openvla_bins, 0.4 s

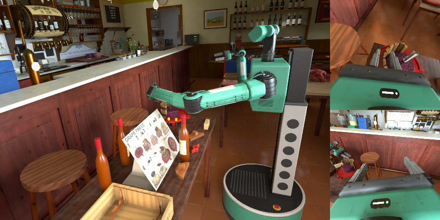R 449 -462 1825, -97 14 22, 11 -54 83, 110. L -35 -77 1602, 23 20 95, 97 4 -24, 30. Base. Camera 665, -6 -94 -35

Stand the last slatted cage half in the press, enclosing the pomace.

128 128 128 128 128 128 255 113 130 105 121 76 108 87 128 128 128
